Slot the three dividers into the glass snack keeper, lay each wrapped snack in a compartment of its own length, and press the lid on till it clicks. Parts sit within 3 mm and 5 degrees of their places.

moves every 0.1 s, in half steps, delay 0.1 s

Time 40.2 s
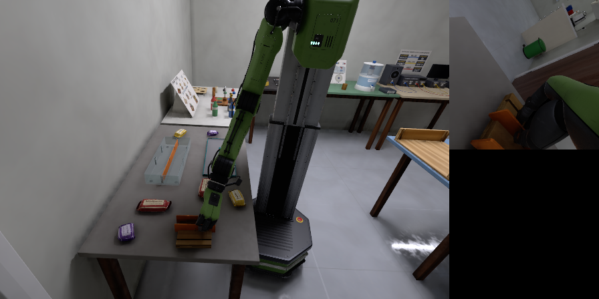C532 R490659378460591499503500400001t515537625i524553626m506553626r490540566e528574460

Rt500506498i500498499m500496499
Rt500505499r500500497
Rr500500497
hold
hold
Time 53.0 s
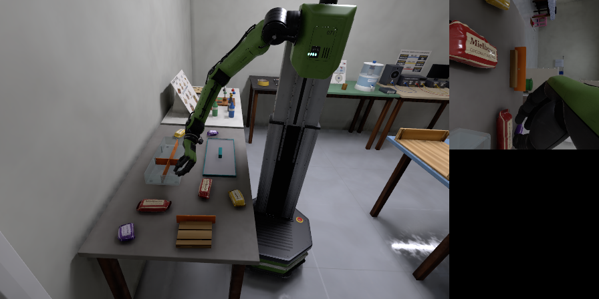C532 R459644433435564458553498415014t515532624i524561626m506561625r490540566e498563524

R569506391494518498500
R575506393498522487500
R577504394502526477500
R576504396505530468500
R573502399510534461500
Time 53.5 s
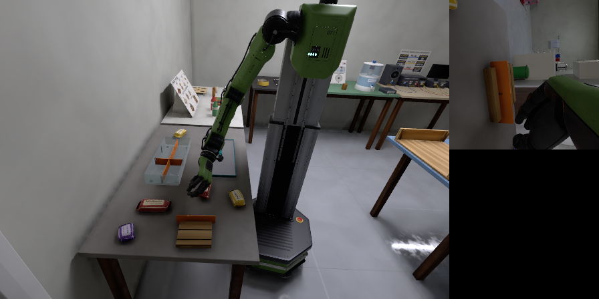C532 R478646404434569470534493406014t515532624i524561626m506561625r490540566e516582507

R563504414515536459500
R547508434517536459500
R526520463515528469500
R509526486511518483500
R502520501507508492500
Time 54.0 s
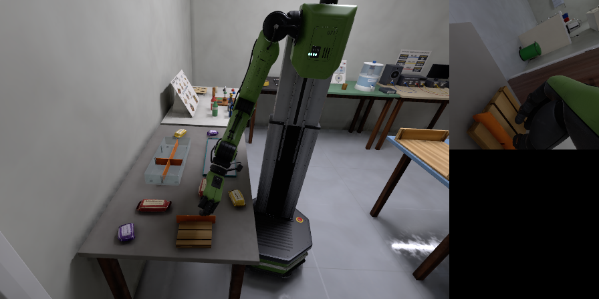C532 R490650388455589497504499400014t515532624i524561626m506561625r490540566e527588483

hold
R500500500500500500500
hold
R500502500
R500516500
R500530500
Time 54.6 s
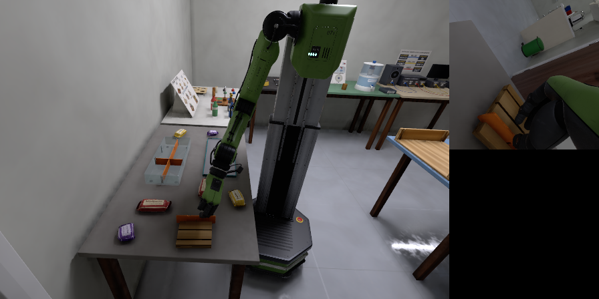C532 R490652388457590499502500400014t515532624i524561626m506561625r490540566e527588480

R501536498
R503534499500500500500
R502520501
R500506500500500500500
R500500500
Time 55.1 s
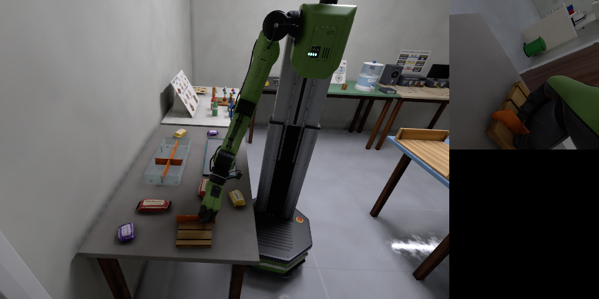C532 R490659388458591499503500400014t515532624i524561626m506561625r490540566e528588477

hold
Rt500504500i500495500m500497500
Rt500505500i500494500m500496500
Rt500505500i500494500m500496500
Rt500505500i500494500m500496500
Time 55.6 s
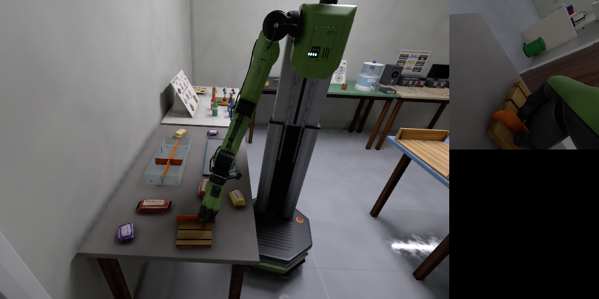C532 R490659388458591499503500400007t515536624i524557626m506558625r490540566e528588477

Rt500505500i500494500m500496500
Rt500505500m500496500
Rt500500499i499499499m500495500
Rt500504499i499495499m500500499
Rt501509497i498494498m500499499r500500498
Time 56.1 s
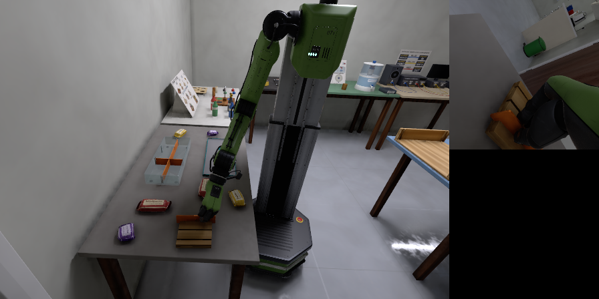C532 R490659388458591499503500400000t515537625i524552626m506553626r490540566e528588477

Rr500500497
Rt501508498
Ri499495498m500498499r500500497
hold
hold
R500474500r500501498
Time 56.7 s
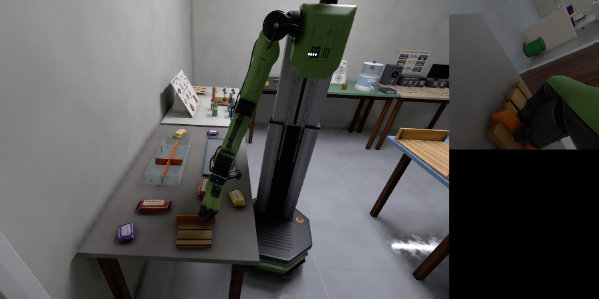C532 R490659388458591499503500400000t515539625i525553626m506554625r490540561e528588477

R499446502497502501500
R493434512491504501500
R487442531487506502500
R467460569485508501500
R451476601487508502500
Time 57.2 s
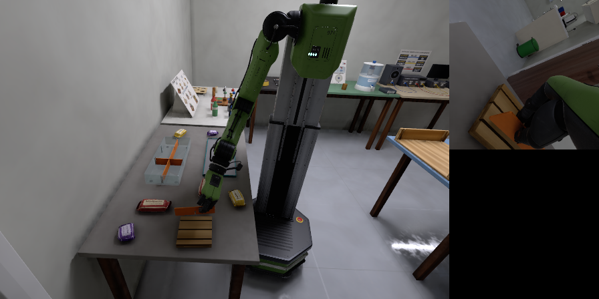C532 R489648391457590496500495400000t515539625i525552626m506555625r490541560e526588486

R441484621490504503500
R443484622495500502500
R444486620499496502500
R445488612504494499500
R455492590507494498500
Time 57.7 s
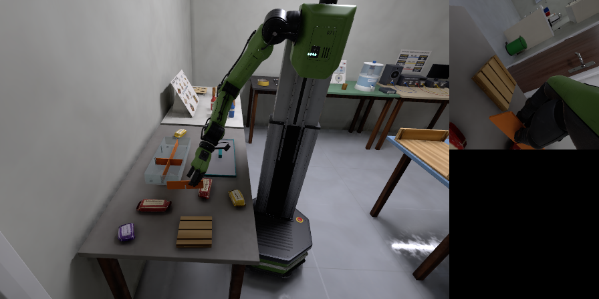C532 R475642420455589490498488401000t515539625i525552626m506555625r490541560e508575516

R468494565507496498500
R483498534
R495500513
R501500503500500500500
hold
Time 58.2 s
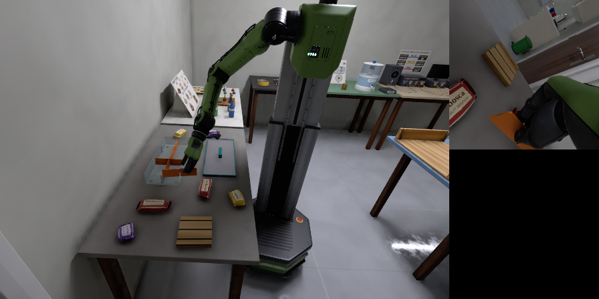C532 R468641435457590492501492400000t515539625i525552626m506555625r490541560e497561525

hold
B500500499
Ri499496499m500496498 B500500490
B500500473
R499500502 B500500454
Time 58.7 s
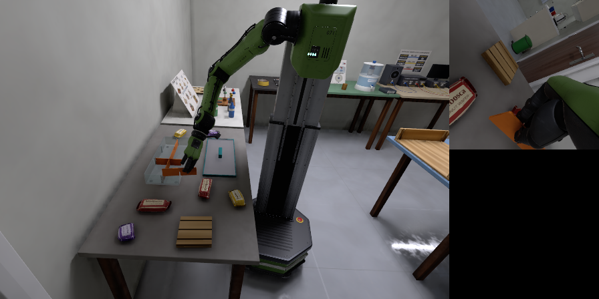C532 R467641437457590493499492400000t515539625i525552626m507555625r490541560e497561526

B500500442
B500500437
B500500440
B500500451
B500500468
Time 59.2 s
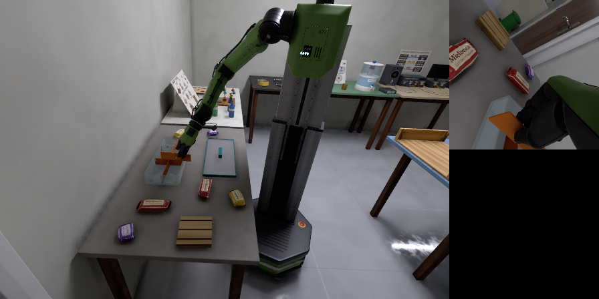C532 R458641466456590502479492403000t515539625i525552626m507554625r490541560e505561545

hold
R501500496
hold
hold
Rt502508498
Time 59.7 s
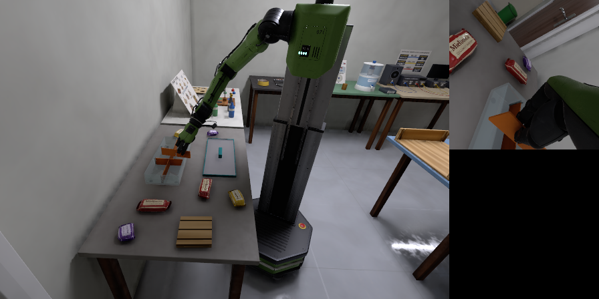C532 R457641471456590503475492404000t515539625i525552626m507554625r490541560e508561550

hold
hold
R500498500
R500488500e500488500
R500472500e500472500
R500456500e497458501
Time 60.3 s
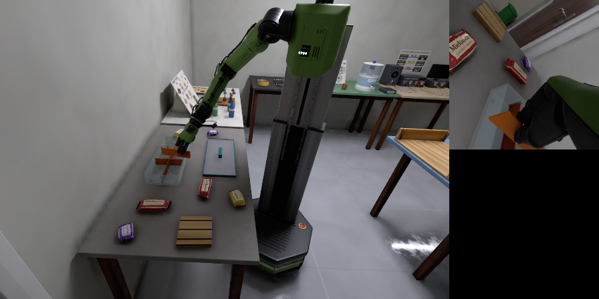C532 R457640471456590503475492404000t515539625i525552626m507554625r490541560e508560550

R502452501e497452503
R502454501e500456500
R500466500e505466498
R500482500
hold
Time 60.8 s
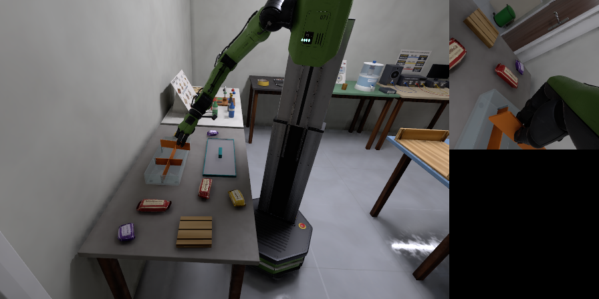C532 R457629471456590503475492403000t515539625i525552626m507554625r490541560e508549550

hold
hold
hold
R492510529502496501500
R480520561504492499500
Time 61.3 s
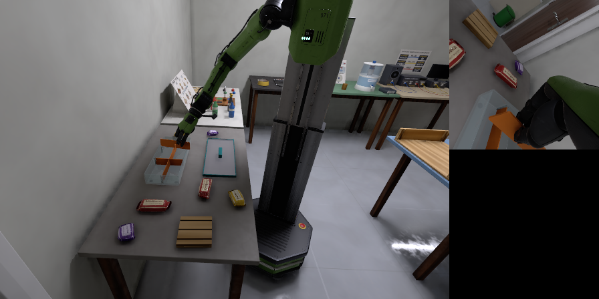C532 R457629471456590503475492403000t515539625i525552626m507554625r490541560e508549550

R470530595507488498500
R463534614507484498500
R463534625507484498500
R470532619504488499500
R483536583499494504500
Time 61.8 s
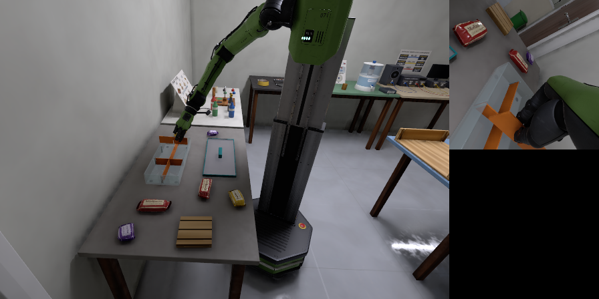C532 R449636495457590503486497401000t515539625i525552626m507554625r490541560e503539555

R495540543494498506500
R500528513494502504500
R500512500
hold
R501500498
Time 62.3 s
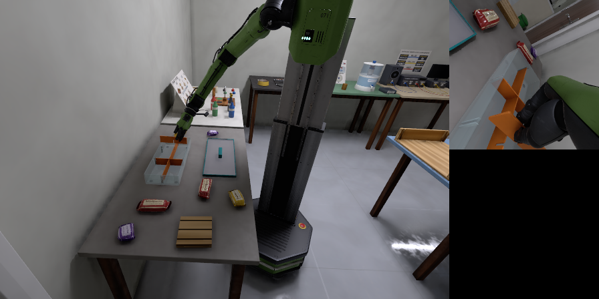C532 R447644507455589500488494401000t515539625i525552626m507554625r490541560e507544554

R500496500
R496484499503498499500
R492472497505496498500
R494478498
hold
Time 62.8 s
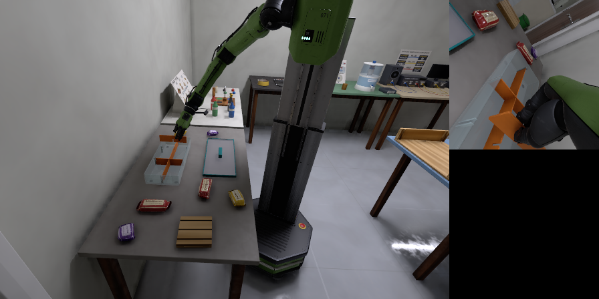C532 R446641507456590501490496401000t515539625i525552626m507554625r490541560e505541555

R500498500
hold
R500500500
R500510500e500510500
R500522500e500522500
R500528500e500528500
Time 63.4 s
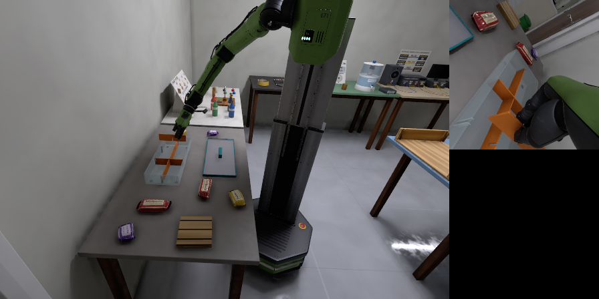C532 R446640507456590501490496401000t515539625i525552626m507554625r490541560e504540555

R498522499e498522499
hold
hold
hold
hold
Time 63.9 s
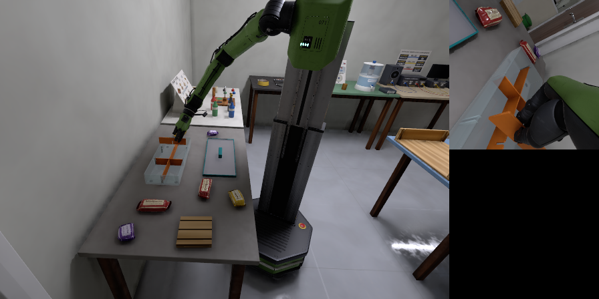C532 R445645506456590501490496401000t515539625i525552626m507554625r490541560e504544555

hold
R504496499499500497500
R506494500499502496500
R506494500
hold
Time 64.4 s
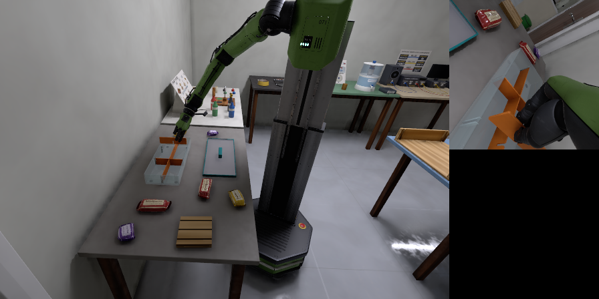C532 R446644507458591501490496401000t515539625i525552626m507554625r490541560e504543556

R502500501500500500500
R500500500
R500500500
R497508503497500501500
R494514504492502504500
R497516503
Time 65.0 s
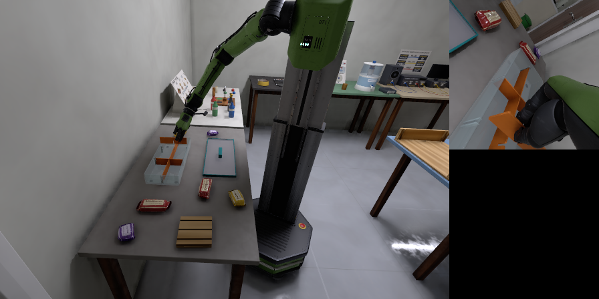C532 R446644507458591501489496401000t515539625i525552626m507554625r490541560e504544556

R499512502497500503500
R504508501
R504504499
R507500498
R507500498501500498500
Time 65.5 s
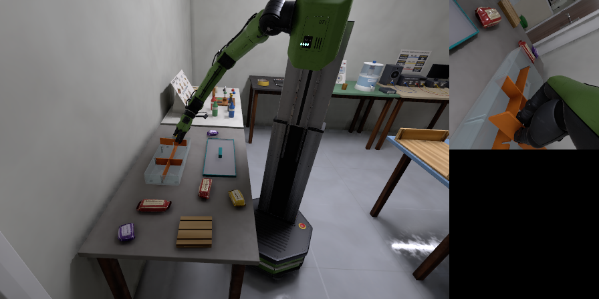C532 R446647507456590498489493401000t515539625i525552626m507554625r490541560e506548554

hold
R497500501500500500500
hold
hold
hold
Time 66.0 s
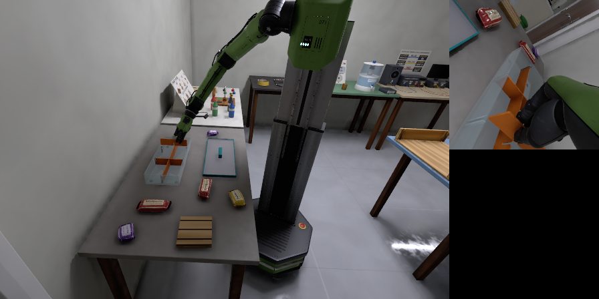C532 R446647507456590498489493401000t515539625i525552626m507554625r490541560e506548555

R500502500499500502500
R500504500
R503508499497500501500
R502510501497500503500
R502512501
R500512500499500504500
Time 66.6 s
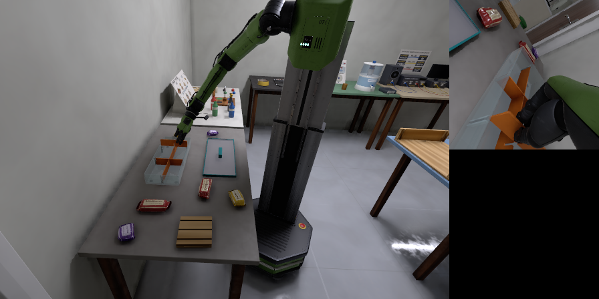C532 R447649507455589497489491401000t515539625i525552626m507554625r490541560e508550554

R502508501
hold
hold
R500500500
R500502500
R500510500e501512498
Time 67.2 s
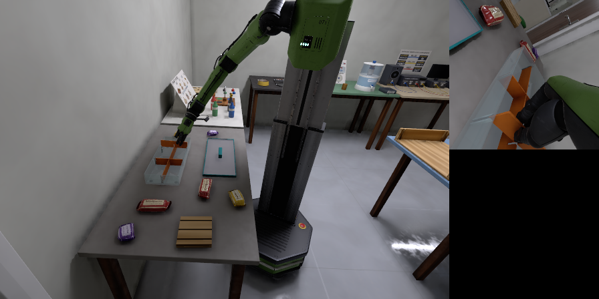C532 R447651507454589496489490401000t515539625i525552626m507554625r490541560e509552553

R500526500e500528500
R500540500e500540500
R498542499e500544500
R500532500e500534500
R500516500e500518500
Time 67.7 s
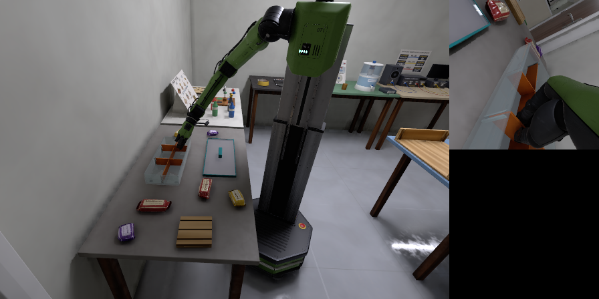C532 R447657507454589496489490401000t515539625i525552626m507555625r490541560e509559553

hold
hold
hold
hold
Rt501504498i499498499m499498499
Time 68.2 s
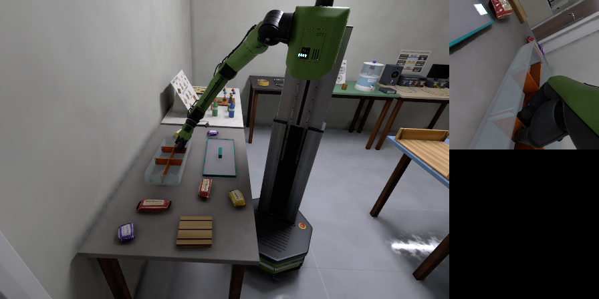C532 R447660507454589496489490401000t515539625i525552626m507554625r490541560e509561553

Rt500501500i500499500m500499500
Rt500499500i500501500m500501500
Rt500497500i500503500m501503500
Rt500496500i501506501m500504500
Rt500494500i500509500m500507500r500500501
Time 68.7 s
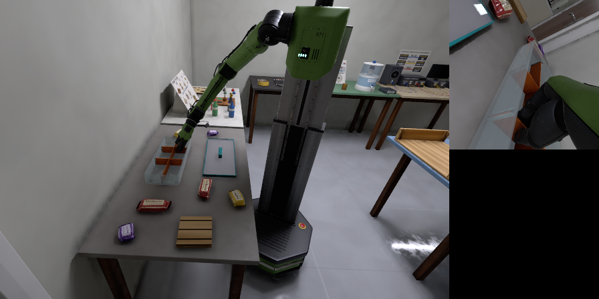C532 R447660507454589496489490401002t515537625i525553626m507556625r490541560e509561553

Rt500494499i499511500m500506500r500499504
Ri498506499m500503500r500499505
Rt500498499i499502499r500499504
Ri499498499r500500503
Rm499500500
